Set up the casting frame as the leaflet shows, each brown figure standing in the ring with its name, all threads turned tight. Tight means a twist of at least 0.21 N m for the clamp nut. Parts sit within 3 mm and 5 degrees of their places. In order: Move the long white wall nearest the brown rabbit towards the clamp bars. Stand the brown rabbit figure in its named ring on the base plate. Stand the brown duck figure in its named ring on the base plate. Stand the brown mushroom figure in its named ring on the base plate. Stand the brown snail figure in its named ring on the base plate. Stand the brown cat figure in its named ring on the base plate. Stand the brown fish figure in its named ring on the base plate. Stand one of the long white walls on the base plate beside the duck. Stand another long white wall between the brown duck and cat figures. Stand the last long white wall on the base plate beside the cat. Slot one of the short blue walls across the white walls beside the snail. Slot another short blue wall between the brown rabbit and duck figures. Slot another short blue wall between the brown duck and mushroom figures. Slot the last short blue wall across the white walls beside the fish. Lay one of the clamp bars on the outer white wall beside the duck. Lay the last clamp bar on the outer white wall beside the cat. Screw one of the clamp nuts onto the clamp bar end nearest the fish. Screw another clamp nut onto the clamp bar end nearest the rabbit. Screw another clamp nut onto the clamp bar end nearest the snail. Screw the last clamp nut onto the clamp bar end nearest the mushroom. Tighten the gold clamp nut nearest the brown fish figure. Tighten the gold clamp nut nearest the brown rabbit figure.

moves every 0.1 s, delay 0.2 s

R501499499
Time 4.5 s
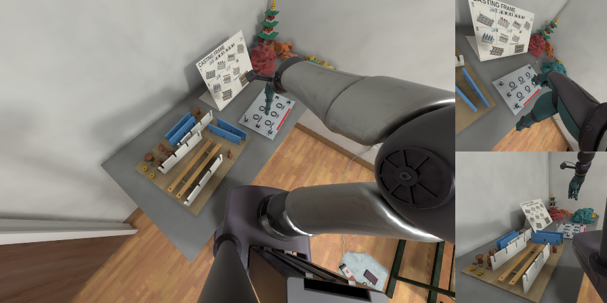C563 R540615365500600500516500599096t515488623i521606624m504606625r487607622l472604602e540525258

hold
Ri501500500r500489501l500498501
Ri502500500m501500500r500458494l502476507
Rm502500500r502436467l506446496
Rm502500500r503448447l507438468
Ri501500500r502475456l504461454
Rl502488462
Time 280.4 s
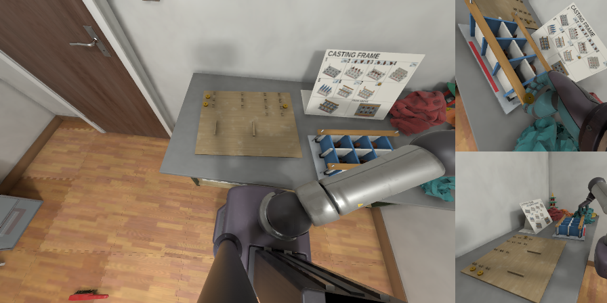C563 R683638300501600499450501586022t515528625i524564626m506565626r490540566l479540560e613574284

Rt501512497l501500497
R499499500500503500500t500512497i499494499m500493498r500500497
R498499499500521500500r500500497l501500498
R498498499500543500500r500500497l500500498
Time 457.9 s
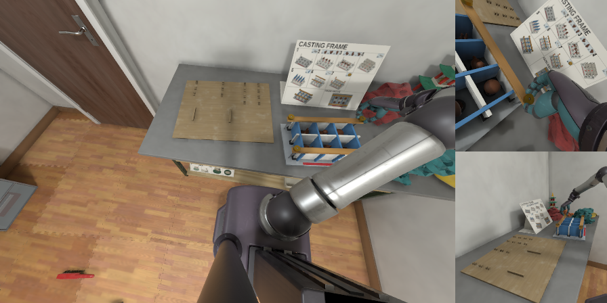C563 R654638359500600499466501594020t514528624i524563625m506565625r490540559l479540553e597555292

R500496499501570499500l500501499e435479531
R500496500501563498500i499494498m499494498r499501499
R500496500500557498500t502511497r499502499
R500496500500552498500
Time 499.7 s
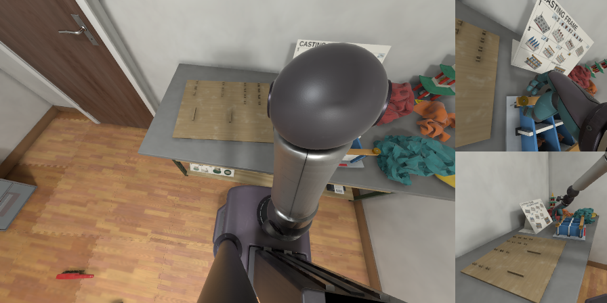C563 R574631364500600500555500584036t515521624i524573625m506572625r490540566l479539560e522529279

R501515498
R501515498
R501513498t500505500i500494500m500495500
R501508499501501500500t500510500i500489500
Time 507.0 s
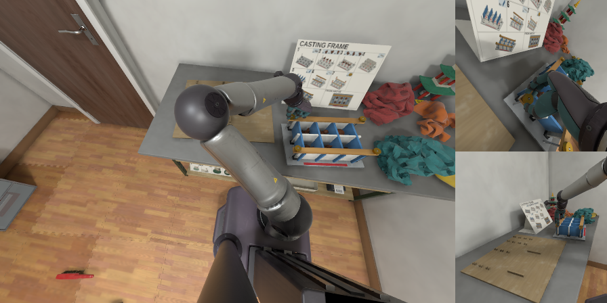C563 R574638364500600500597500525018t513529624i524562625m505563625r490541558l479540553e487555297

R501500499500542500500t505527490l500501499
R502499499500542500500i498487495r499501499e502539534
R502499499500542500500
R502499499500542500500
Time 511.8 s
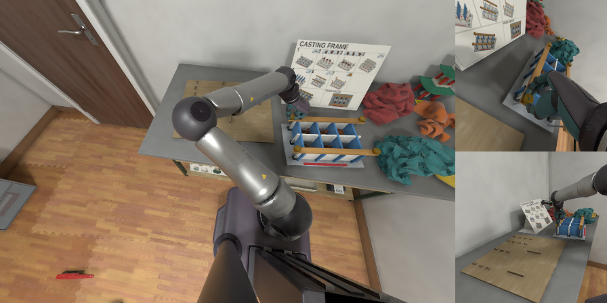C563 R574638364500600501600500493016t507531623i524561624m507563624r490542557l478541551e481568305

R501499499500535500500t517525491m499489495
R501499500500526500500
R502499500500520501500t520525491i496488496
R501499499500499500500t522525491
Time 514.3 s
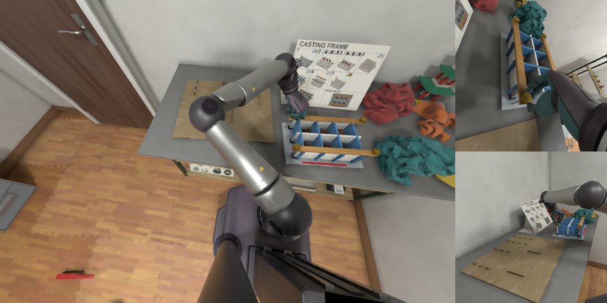C563 R574638365500600500580500441015t507532623i525565625m506559623r490543556l478542551e485581319

R501498498500463500500t508495502i499500500m501505503r501497508l501497509e484480471
R500499498500446500500t508506500i499495499m500500501r500498510
R500500498500437500500t505500501i499499500m500501501r500500508l501499507
R500501498500448499500t502504500i500501500m500496500
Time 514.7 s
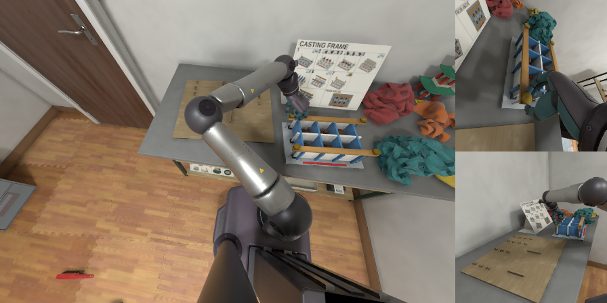C563 R575637365500600500592501460028t512526624i524570625m506567625r490540561l478539555e483578315

R500501498501467499500t501507498i499495499m500497499r500501500l500501499
Rt502518495i499490498m500491497r500500497l500500497
Rt502523492i498487497m500490496l501500497
R500500499500498499500t501514496i499491498m500495498r500500497l501501497
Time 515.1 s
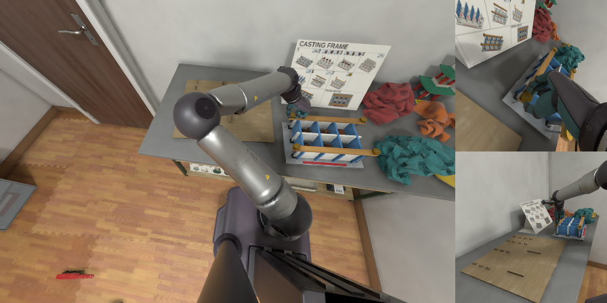C563 R575638365499600500599501511020t516531623i524568625m506564624r490541566l479539559e483564303

Rt501516495i499488497m500493498r500500497
Rt501519493i499486496m499492496l500500498
R501500499500503500500t502521492i498485496m499491496r500500497l500500498
R500500499500506501500i498486496l500500498
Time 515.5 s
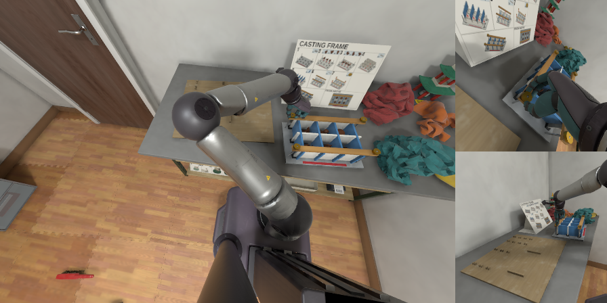C563 R574638365500600500599499514017t516533623i524568625m506563624r490540562l479540555e483563302

R501500499500512501500t502522492i498485496m500490497r500501497l500501498
R501500499500518501500t502518494i499487497m500493498r500501497l500501498
R501500499500522500500t502515495i499489497m500494498l500501498
R500500499500525500500t503517494i498488497m500493497r500501498
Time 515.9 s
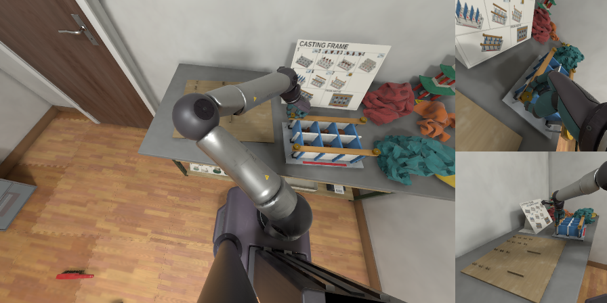C563 R574638365500600501600500506017t515533623i524567625m506562624r490541559l479541553e482564303

R501500499500526500500t504520493i497487496m500491496l500501499
R501500499500526500500t506522492i497486496m500490496r500501499e501525521
R501500499500526500500t507522492r499502499
R501500499500525500500i497485495
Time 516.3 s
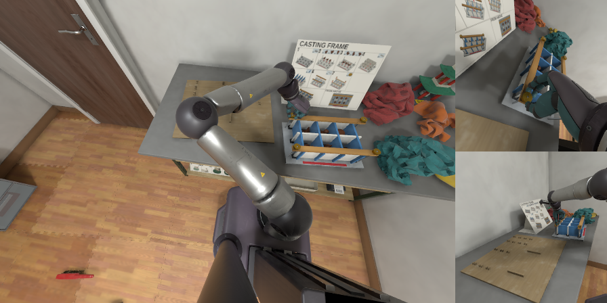C563 R574638365500600501598500480016t511534623i525566625m506562624r490542556l478542551e481572308

R501500499500520501500t510522492
R501500498500513501500
hold
Rt512522491m500496498
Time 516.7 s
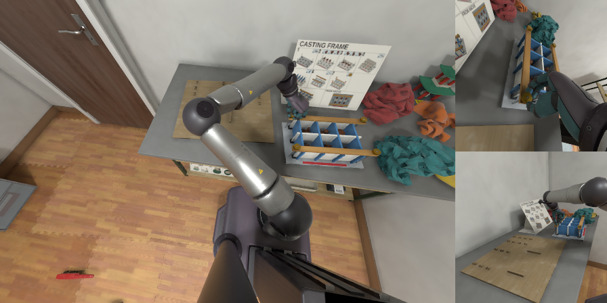C563 R574638365500600500590500456013t510534623i525566625m506559623r489543556l478542551e482578314

hold
hold
R502499501500499500500t508514495i498490497m500498499
R503498501500498500500t502503499i500497499m500499500
R503498501501497500500t500498500i500501500m500502500
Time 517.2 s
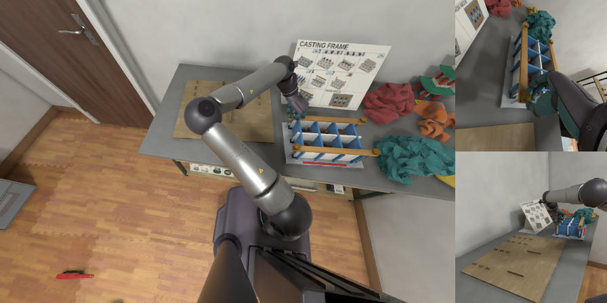C563 R574638364500600500588500453011t511535623i524566625m506557623r489543556l478542551e483579316

R502499500501493500500t500497500i500504500m500504500
R501498500501476500500t501493500i500507500m500509500r500499501l500500501
R500498499500457500500t506497502i500496501m501505503r501497510l501497509e491469467
R500499498500442500500i500496500m501505502
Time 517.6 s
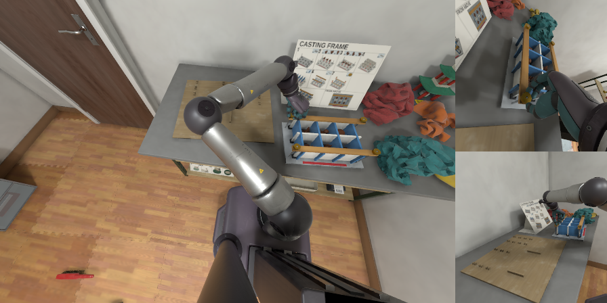C563 R575638364500600500590500457018t510531623i524568625m506560623r489543556l478542551e483578315

R501501498500439499500t503499501m500504502
R500501499501453498500t501505499i499496499m500499500l500500502
Rt501515496i499491498m499493498r500500499l500500498
Rt502524492i498487496m499488496r500500497l501500497
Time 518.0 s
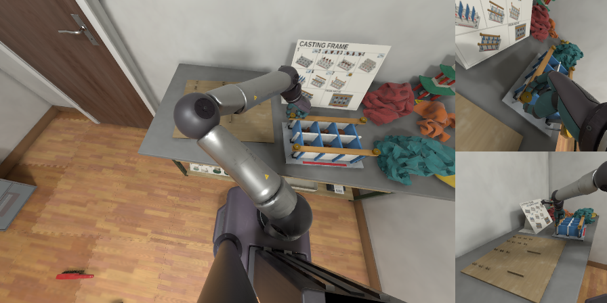C563 R575638365499600500599501512024t515528624i524568626m506567625r490540565l479539560e482565304

Rt502524491i498484495m499489495
R500500500500498500500t502524491i498483495r500500497l501501497
Ri498482495r500500497
Rm500492497l500500498
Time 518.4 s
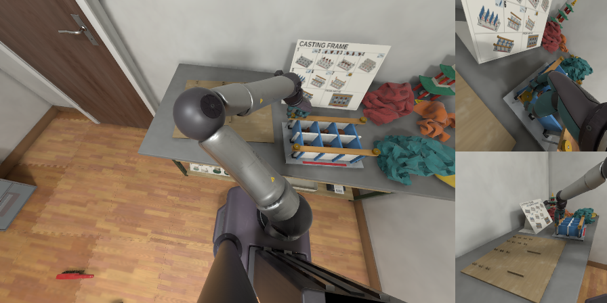C563 R575638365500600501596499528017t515533624i524568626m505561624r490540563l479539557e485557299

R500500500500500500500r500500497l500500498
R500500500500503500500
R500500500500508500500r499501497l500501498
R500500500500514501500
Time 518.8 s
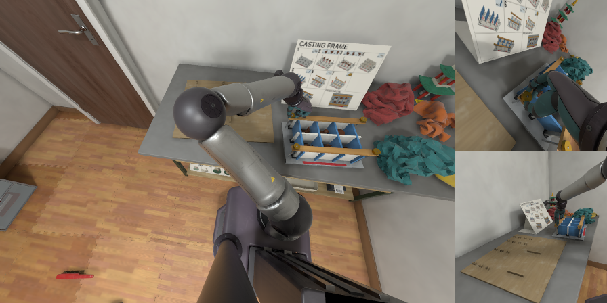C563 R575638365500600500596499528017t515532624i524568626m505561624r491540560l479540554e485557299

R500500500500519501500
R500500500500523501500r500501498l500501498
R500500499500525500500
R500500499500525500500
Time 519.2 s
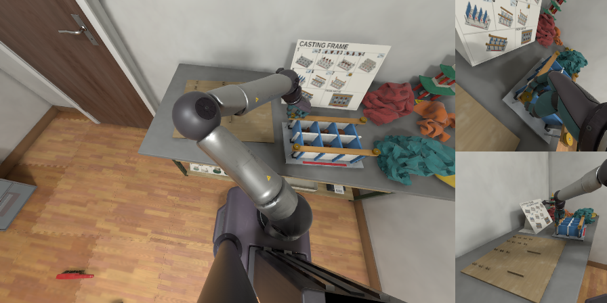C563 R575638365500600500599500513016t513533624i524567626m505561624r490541557l479541552e483562302

R500500498500525500500t506523491r500502499
R500500498500526500500
R501500499500525501500t509522492m500491496
R501499499500518501500t509519493i497486495m501494497
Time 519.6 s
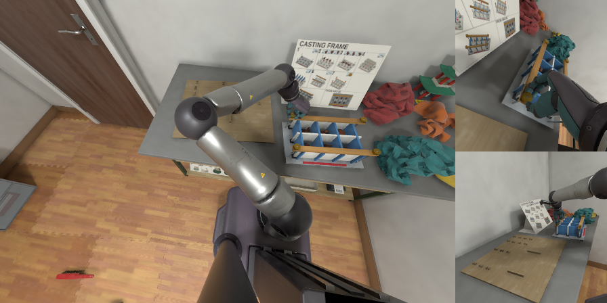C563 R574638365500600501599500486015t510534623i525566626m505562624r490543556l478542551e480571307

Rt511520493i496484495
Rt512522492m500494498
R501499499500502500500
Rt513522491i496483494
